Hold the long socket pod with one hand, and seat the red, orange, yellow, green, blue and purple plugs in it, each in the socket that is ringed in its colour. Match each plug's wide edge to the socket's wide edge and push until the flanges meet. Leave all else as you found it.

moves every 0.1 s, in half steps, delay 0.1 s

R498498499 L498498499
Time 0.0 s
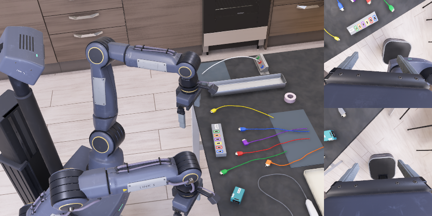C544 R504775408500600500452500412110e427711391 L510758498500600500452500412110e436700525

R499498502502498496500 L504502500500508500500
R501496507505496491460 L515508501500518500460
R506488519507494486460 L539524507500528500460
R514482534508492484460 L567540510500532500460
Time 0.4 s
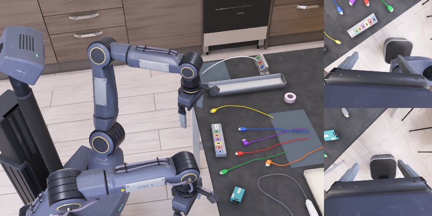C544 R504774410504600502454504411110e426710391 L512759498500600500445500417106e437700524

R520478544508492484500 L588554512500532500460
R522478548508492484460 L596560514501530498460
R522476548507494486460 L592560514501526498460
R521474550506494488460 L590558513499526497469
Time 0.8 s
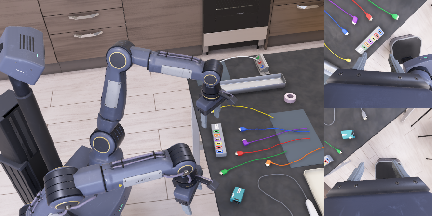C544 R509770418515599508460514410072e424709392 L531771501499600500427500431053e453702519

R523472555506494488460 L594564515499526497500
R525472556506494488472 L594566515501526498500
R528470560506492485500 L588568512501528498500
R531468566507492483500 L585572510501530498500
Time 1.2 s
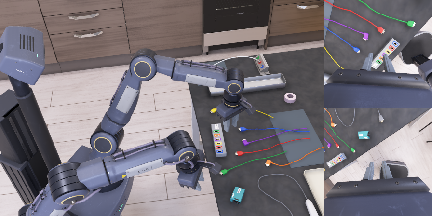C544 R515764432524596514466522408022e427710397 L553786505499600500414499449029e477712514

R528470562507492483500 L565566509501530498500
R522474552506494485500 L540552505501528498500
R512482533506496489500 L517530502499520497500
R504490513
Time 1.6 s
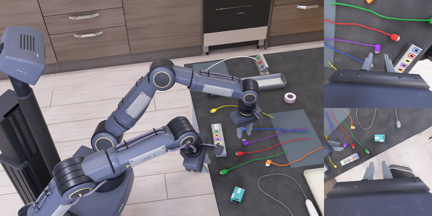C544 R520759442532593519473528408022e429710400 L562798506499600500406499465029e486719513

L498500499
hold
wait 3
R495498497 L496496498
hold
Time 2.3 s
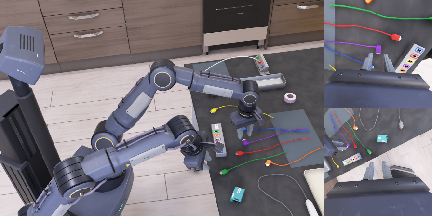C544 R521759443533592520473529408022e429710401 L563798506500600500406500467029e487720513

L496496498
hold
hold
L497516501
L497534501
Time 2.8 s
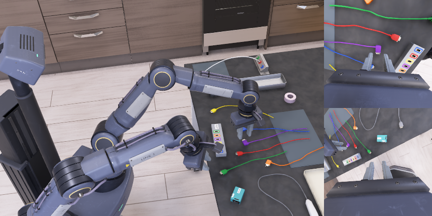C544 R521759443533592520473529408022e429710401 L563798506500600500406500467029e487720513

L498538499
L498524499
L498510499
hold
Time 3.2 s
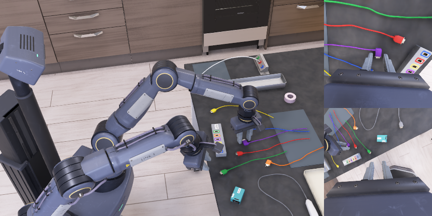C544 R521759443533592520473529408022e429710401 L563805506500600500406500466029e488721513

hold
L498496499500500500471
hold
hold
hold
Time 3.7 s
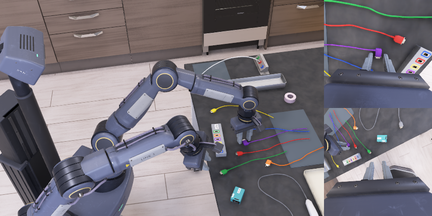C544 R521759443533592520473529408022e429710401 L563805506500600500406500466029e488722513

hold
hold
hold
hold
R501500507501498498500 L496480500497500501500
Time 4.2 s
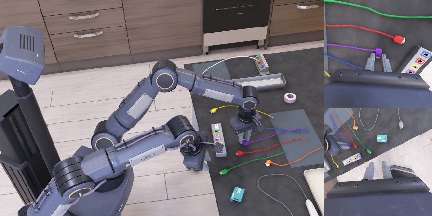C544 R521759443533592520473529408022e429710401 L563805506500600500406500466018e488722513

R504502518505498496500 L495462497491500500500
R511506544511494492500 L488440494479502496500
R519510567518490487500 L479428489469506495500
R524512580521490486500 L468428483464506495500
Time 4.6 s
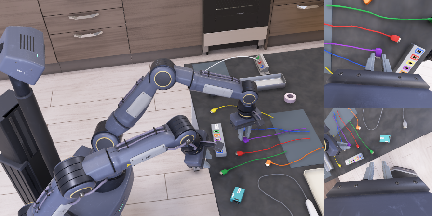C544 R522759447535590524476534409022e430711401 L562799505501600493406498467018e486719516

R524512580522490484500 L459434479463506494500
R523510582522490484500 L450442474463506494500
R524510580522490484500 L447448472461506493500
R526512579523488483500 L447458472461506493500
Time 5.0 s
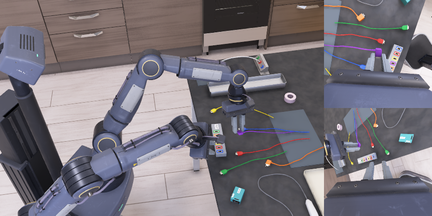C544 R528762464542582539487548414022e434714403 L554785501504594467404495472018e475713522

R527516573521490482500 L450468474463506494500
R529520569521490482500 L456476477463506494500
R530522563522490484500 L465484481463504492500
R529522549519492485500 L477492488468504492500
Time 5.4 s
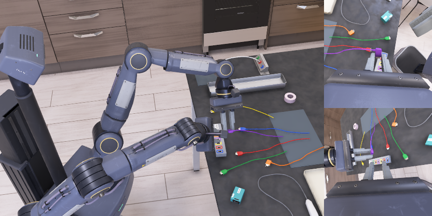C544 R534766480547570554500562421022e440719405 L544778496507582443403493478018e465709526

R522518532513494489500 L488498494476504494500
R510512519508496493500 L493500496486502497500
hold
hold
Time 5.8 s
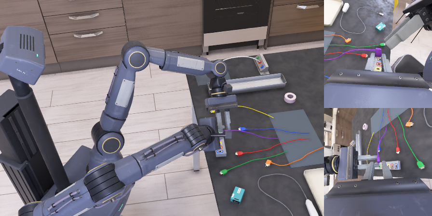C544 R539770488549560563508569428022e446726405 L542778494509570429402493481018e463709528

hold
R498498499
hold
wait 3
R506506505
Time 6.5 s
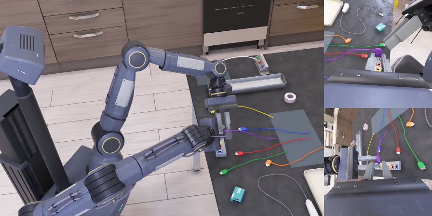C544 R539770488549560563509569428022e446726405 L542778494509570429402493481018e463709528

R515516515501500498500
R519520519
R518518516503500499500
R512512511
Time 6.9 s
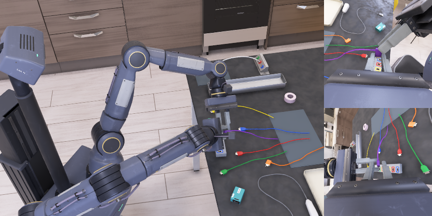C544 R542773491550559564509569428022e449729408 L542778494509570429402493481018e463709528

R505506507
R500500504
hold
hold
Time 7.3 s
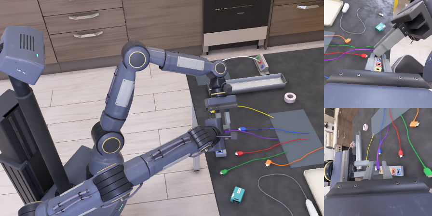C544 R544775492550559564509570429022e451732410 L542778494509570429402493481018e463709528

R498498499500500500478
hold
hold
hold
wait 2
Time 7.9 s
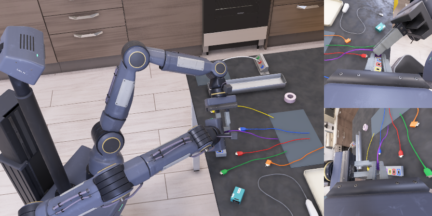C544 R544775492550559564509570429008e451732410 L542778494508570429402493481018e463709528

L497498501500500500511
hold
hold
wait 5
L495486509
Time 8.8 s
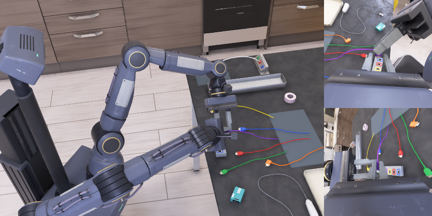C544 R544775492550559564509570429008e451732410 L542778495508570429402493481029e463709528

R496498500499500497500 L494474524
R496498500493502496500 L494464537503502499500
R495498502483504493500 L492462545505504498500
R492500507475506492500 L490468553508506497500
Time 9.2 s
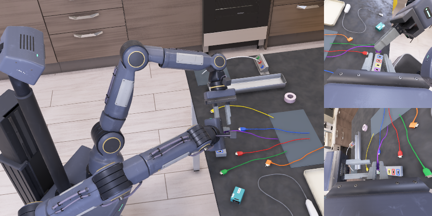C544 R544775493551560562509567427008e450731411 L541773500508571430402493482029e462708528

R488504510469508491500 L488478562508506497527
R484508514466508491500 L489496564508506497500
R481510515466508491500 L491508565510508498500
R479514518466506491500 L492522563511508497500
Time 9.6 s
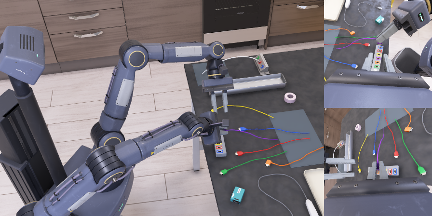C544 R541777496558569542509546412008e443725425 L539770515506575434401496487043e462709530

R479518518465506493500 L489534560511508497500
R479522518465506493500 L489548551510506498500
R479528518467508494500 L492558541510506498500
R483532516466506496500 L492570528510508498500
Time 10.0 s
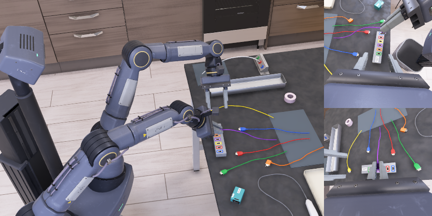C544 R538781499563574524507525404008e439725436 L538778525504579439400498491056e464711532

R486538510465506498500 L494576515510508498500
R491536504470506498500 L497570501508506497500
R492530503477504497500 L497560494508504497500
R496514500489502499500 L497532492
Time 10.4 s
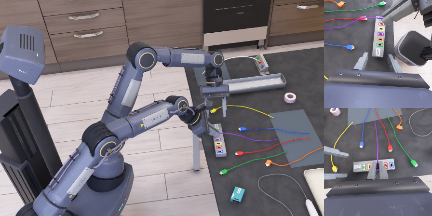C544 R536789501565576504503503400008e437731450 L537794528502583444400500496056e468714534

hold
R498500499500500500500
hold
hold
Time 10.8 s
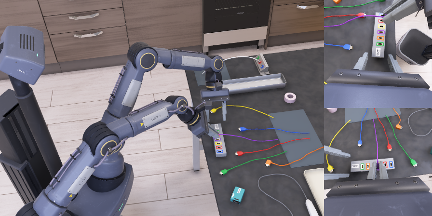C544 R535791502565576502503500400008e437733452 L537797527502584445400500497056e469715534

R496496498
L497504496500502500500
L497516489
L498526483
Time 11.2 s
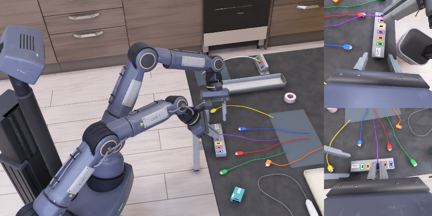C544 R535790501565576502503500400008e436733452 L537797527502584445400500497056e469715534

L499526481
L498520486
L498514490
L497508494
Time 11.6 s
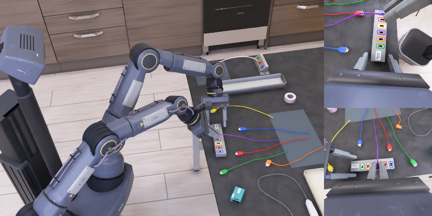C544 R535790501565576502503500400008e436733452 L537803524501584445400500498056e470716534

L497502496
hold
L498498499500500500460
L498498499500500500460
L498498499500500500460
hold
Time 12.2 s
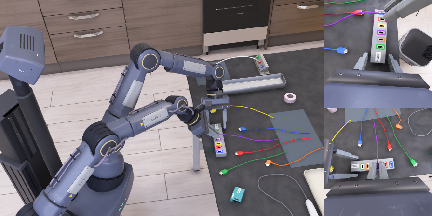C544 R535790501565576502503500400008e436733452 L537804523501583445400500498056e471716534

hold
L497498501500500500460
L497498501500500500490
L497498501500500500490
L496498498500500500490
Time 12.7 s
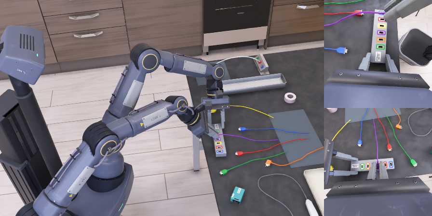C544 R535790501565576502503500400008e436733452 L537804523501583445400500498040e471716534

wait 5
L493494492
L486492484
L484492478
L486496479
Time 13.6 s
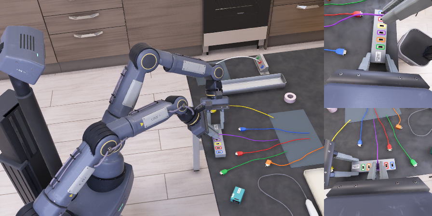C544 R535790501565576502503500400008e436733452 L536803521501584445400500497040e469715533

L490500486
L493500492
L495500497
L496498498
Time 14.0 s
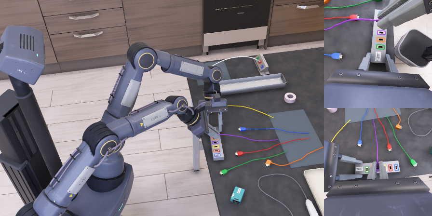C544 R535790501565576502503500400008e436733452 L534803519501584445400500498040e468714532

hold
hold
R496508498
R496516500
R496520500
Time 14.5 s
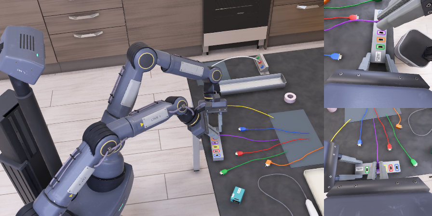C544 R535792501565576502503500400008e437733452 L534803518501584445400500498040e468714532

R496518498
R496512498
R496508498
hold
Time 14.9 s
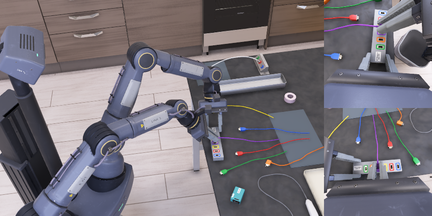C544 R535795501565576502503500400008e437734453 L534803518501584445400500498040e468714532

R498500499
hold
hold
R496498500498502499500e505506498
R496500500e506508501
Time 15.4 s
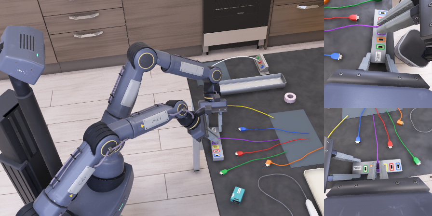C544 R535796501565576501503500400008e437734452 L534803518501584445400500498040e468714532

R498502499
R498504499
R498504499
R500504500
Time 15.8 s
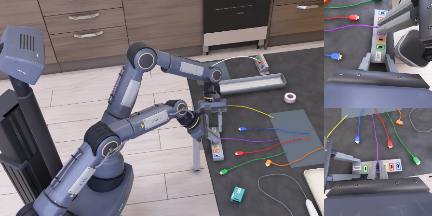C544 R535796501565576500502499400008e437735452 L534803518501584445400500498040e468714532

R500506500
R503506499
hold
hold
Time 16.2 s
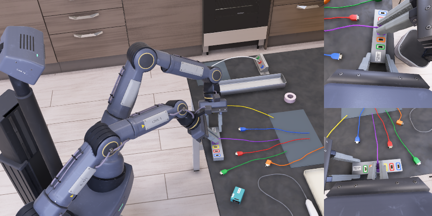C544 R536796501565576500502499400008e437735453 L534804518501584445400500497040e468714533

hold
R498506499
R498512499
R496514500
R496516500499502502500
R494518499
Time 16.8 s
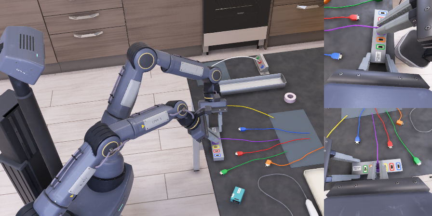C544 R536797501566575500502499400008e437735453 L534804518502583445400500497040e468714533

R496518500500500504500
R496520500
hold
R496520500500500504500
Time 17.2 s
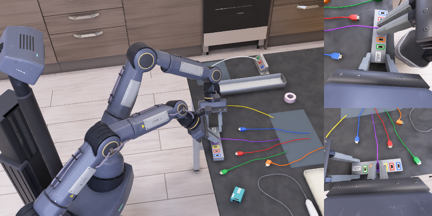C544 R536797501565576500501499400008e438736453 L534804518502583445400500497040e468714533

hold
R496522500
hold
hold
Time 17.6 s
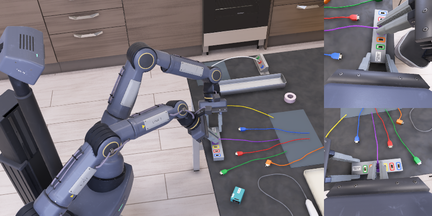C544 R536797501565576500501499400008e438736453 L534804518502583445400500497040e468714533

hold
R496506500
R496496500
R496494500
R496494498
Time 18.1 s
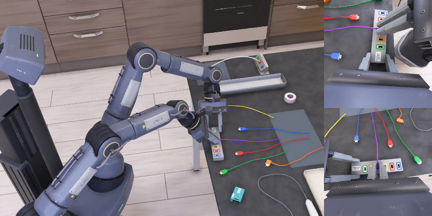C544 R535797501564577500501498400008e438736453 L534803518501583445400499497040e468714533

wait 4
R496496500
R496494500
hold
hold
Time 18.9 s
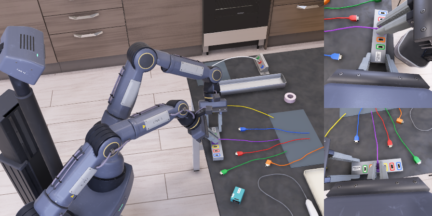C544 R535797501564577500501498400008e438736453 L534803518501583445400499498040e468714533

hold
R498498499
R498498499501500498500
R498500499
R498500499501500498510 L496500498501500498514
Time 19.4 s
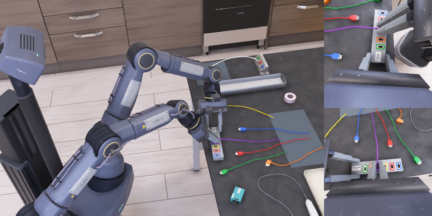C544 R535797501564577500501499400008e438736453 L534803518501583445400500498040e468714533

R498500499501500498505
L496498498500500500500
hold
R496496500 L499496502
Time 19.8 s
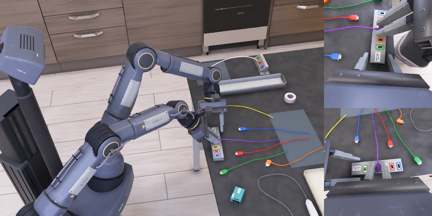C544 R536797501565576500501499400018e438736453 L534803518501583445400500497054e468714532

R487486500 L498488504
R478472500 L497478505
R470460498499500502500 L496468507
R468454497496498503500 L497462510502498501500
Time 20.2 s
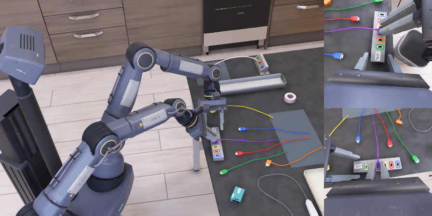C544 R533793502565576500501499400013e436733452 L534801519501583445400500497054e467713532

R468458497493490501500 L500448504505488507500
R471464494489480499500 L502438496510476514500
R474464489488474496500 L504436488513470518500
R476468485488474496510 L506442485513470518475
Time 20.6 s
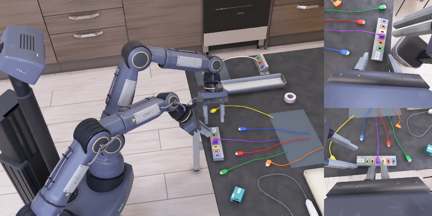C544 R527785501564576502511493401013e431726449 L534790520502586450401493486054e464710530

R475470483487474495500 L507448481511468517500
R475472478486474497500 L509454478512468515500
R475472471487474495500 L514462473512468515500
R475474466487476495500 L516468470512468515500
